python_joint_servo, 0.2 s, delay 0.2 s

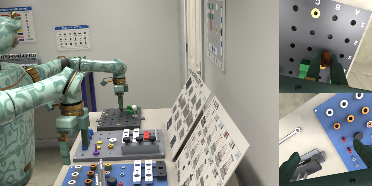R joints 124 53 -100 114 144 -114 107, 447 -239 167, -1 0 -100, 17 99 0, 110. L joints 114 87 -110 84 123 -102 35, 413 595 38, 0 0 -100, -11 99 0, 19. Torso joints 272. Base. Camera 785 -1147 599, -15 95 -27, 99 14 -6
right.servo_j([2.159, 0.926, -1.740, 1.984, 2.514, -1.981, 1.869])
right.gripper.move(0.110)
left.servo_j([1.991, 1.519, -1.913, 1.470, 2.148, -1.777, 0.613])
left.gripper.move(0.019)
torso.move(0.272)
base.move(0.000, 0.000, 0.000)

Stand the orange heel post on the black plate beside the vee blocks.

left.servo_j([1.984, 1.520, -1.915, 1.467, 2.144, -1.767, 0.604])
left.gripper.move(0.000)
